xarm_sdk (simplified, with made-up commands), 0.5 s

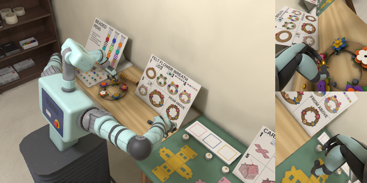R 423 -385 112, 1 0 -100, 99 10 1, 21, tips 13 16 91, 14 63 91, 5 37 62. L 474 211 80, 1 0 -100, -40 92 0, 6, tips 15 -25 90, 15 -50 92, 6 -36 59. Base. Camera -312 -992 1253, 48 57 -66, 77 -64 0
right.set_servo_cartesian([423.2, -385.3, 111.6, 179.5, 0.0, 95.9])
right.set_gripper_position(220)
right.move_thumb(13.3, 16.1, 90.8)
right.move_index(13.5, 62.7, 91.5)
right.move_middle(5.1, 36.5, 62.3)
left.set_servo_cartesian([473.9, 210.6, 80.1, -179.8, 0.5, -156.5])
left.set_gripper_position(62)
left.move_thumb(14.9, -25.0, 90.4)
left.move_index(15.0, -50.5, 91.9)
left.move_middle(5.6, -36.5, 59.1)
base.move(0.0, 0.0, 0.0)

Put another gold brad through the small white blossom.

right.set_servo_cartesian([423.4, -385.6, 111.4, 179.5, 0.1, 95.8])
right.move_thumb(13.4, 15.6, 90.6)
right.move_index(13.7, 62.7, 91.5)
right.move_middle(5.1, 36.6, 61.9)
left.set_servo_cartesian([403.6, 207.2, 74.9, -179.9, 0.0, -174.2])
left.set_gripper_position(46)
left.move_thumb(15.2, -26.2, 89.6)
left.move_index(15.0, -48.7, 91.2)
left.move_middle(5.5, -36.4, 59.9)
base.move(0.0, -0.2, 0.0)
